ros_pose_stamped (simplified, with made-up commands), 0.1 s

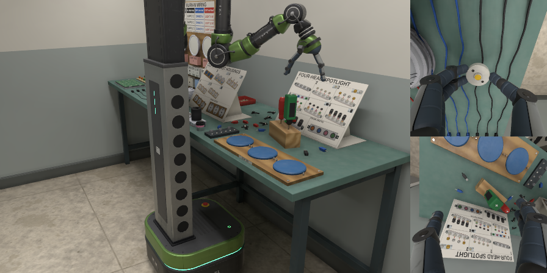R 279 -477 1129, 4 13 -99, -46 88 10, 126, tips 0 -75 146, 12 74 147, -12 74 147. L 120 672 862, 0 1 -100, -100 7 0, 36, tips 0 27 145, 12 -26 146, -12 -26 146. Base. Camera -744 -1515 1380, 45 83 -34, 87 -48 -2
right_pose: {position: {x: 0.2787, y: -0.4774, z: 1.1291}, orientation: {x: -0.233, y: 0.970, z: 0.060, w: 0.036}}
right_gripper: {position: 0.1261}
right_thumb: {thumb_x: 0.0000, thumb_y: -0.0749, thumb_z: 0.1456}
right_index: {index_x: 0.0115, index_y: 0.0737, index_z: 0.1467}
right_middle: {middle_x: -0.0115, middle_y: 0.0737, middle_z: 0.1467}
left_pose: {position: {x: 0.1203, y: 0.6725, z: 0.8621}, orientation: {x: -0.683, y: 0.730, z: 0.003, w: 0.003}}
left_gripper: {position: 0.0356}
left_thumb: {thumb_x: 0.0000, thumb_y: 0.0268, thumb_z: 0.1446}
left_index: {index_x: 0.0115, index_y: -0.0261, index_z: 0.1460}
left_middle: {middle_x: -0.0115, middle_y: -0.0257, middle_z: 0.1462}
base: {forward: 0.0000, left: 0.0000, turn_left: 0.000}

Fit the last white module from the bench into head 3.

right_pose: {position: {x: 0.2790, y: -0.4775, z: 1.1290}, orientation: {x: -0.233, y: 0.970, z: 0.061, w: 0.036}}
right_thumb: {thumb_x: 0.0000, thumb_y: -0.0748, thumb_z: 0.1456}
right_index: {index_x: 0.0115, index_y: 0.0736, index_z: 0.1468}
right_middle: {middle_x: -0.0115, middle_y: 0.0736, middle_z: 0.1468}
left_pose: {position: {x: 0.1746, y: 0.6611, z: 0.9033}, orientation: {x: -0.693, y: 0.721, z: 0.001, w: 0.002}}
left_gripper: {position: 0.0211}
left_thumb: {thumb_x: 0.0000, thumb_y: 0.0185, thumb_z: 0.1426}
left_index: {index_x: 0.0115, index_y: -0.0187, index_z: 0.1442}
left_middle: {middle_x: -0.0115, middle_y: -0.0176, middle_z: 0.1442}
base: {forward: -0.0002, left: 0.0000, turn_left: 0.000}
